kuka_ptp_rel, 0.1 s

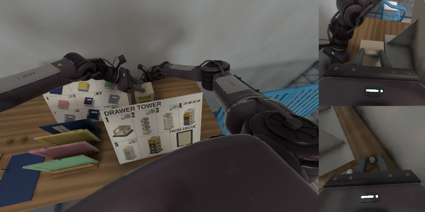R joints 69 33 -96 51 -21 19 -111, 721 -168 34, 51 55 -67, 73 -68 -1, 28. L joints 96 12 -111 72 -26 40 -111, 529 -152 209, -20 -74 -64, -97 26 0, 43. Torso joints 749. Base. Camera 120 -35 648, 49 -26 -83, -47 -88 0

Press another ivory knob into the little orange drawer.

R: PTP_REL {A1 -0.08, A2 -0.23, A3 -0.02, A4 -0.37, A5 0.07, A6 0.13, A7 -0.04}
L: GRIP(33.2)
